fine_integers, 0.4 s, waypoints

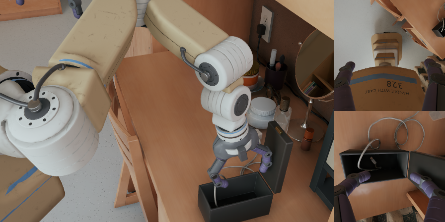R 345 -457 113, 22 -16 -96, 66 -71 27, 74, tips 0 -43 142, 0 47 145. L 279 -51 452, 0 0 -100, 0 -100 0, 126, tips 0 75 146, 0 -74 147. Camera -224 -592 720, 70 39 -60, 48 -88 -2
34515,-45747,11289,26964,10705,2172,7368,0,-4319,14178,0,4709,14482,27937,-5060,45176,-31392,-3,35,12610,0,7457,14601,0,-7406,14654

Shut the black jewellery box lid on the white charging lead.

35201,-46318,14857,28851,3751,3280,9561,0,-5560,14548,0,5571,14692,27943,-5028,45177,-31393,0,35,12610,0,7457,14601,0,-7406,14654
